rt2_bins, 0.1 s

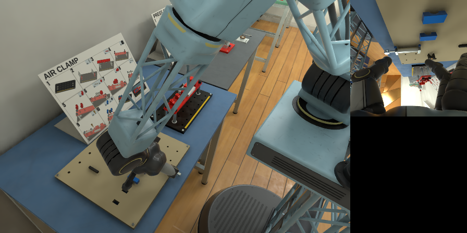R 401 344 929, 10 -57 -82, 99 5 9, 87, tips 0 -56 176, 30 125 157, 0 54 178, -30 123 159. Camera 109 683 1547, 42 -60 -68, -79 -61 5

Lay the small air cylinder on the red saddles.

0 128 128 127 128 128 128 108 128 128 128 128 128 128 128 128 128 128 128 128
